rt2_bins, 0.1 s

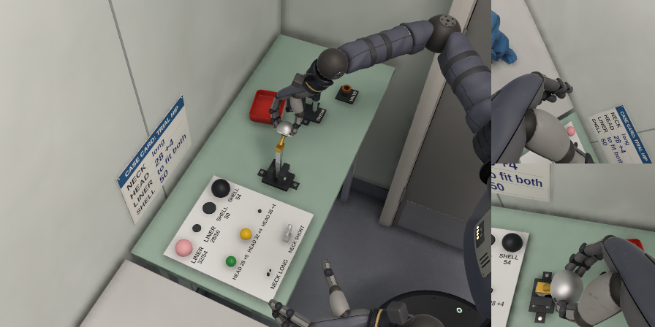R 556 -345 1011, 5 42 -91, 79 -57 -22, 39, tips 15 20 124, 24 73 125, 6 74 125, -10 42 56, -22 41 51. L 498 169 1169, 61 -78 -14, -74 -62 26, 96, tips 15 12 123, 21 -106 124, 4 -106 125, -13 -107 122, -28 -104 102. Camera 523 557 2058, 10 -59 -80, -99 -11 -3

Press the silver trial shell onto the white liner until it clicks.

0 128 130 126 128 128 128 191 128 128 128 128 128 128 128 128 128 128 128 128 128 128 128 128 128 128 128 128 128 0 128 128 128 128 128 128 128 128 128 128 128 128 128 128 128
